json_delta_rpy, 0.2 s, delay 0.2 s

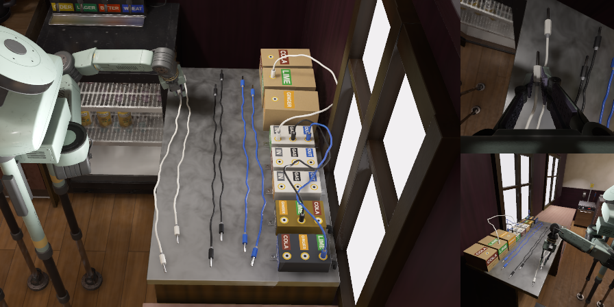R 539 395 55, 14 42 -90, 95 21 24, 15. Base. Camera 693 -1164 1433, 2 67 -74, 100 0 3

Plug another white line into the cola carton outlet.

{"arm": {"position": {"x": 21.8, "y": -4.8, "z": 5.1}, "rotation": {"roll": -3.7, "pitch": -4.0, "yaw": 6.3}, "grip": 0.00}}
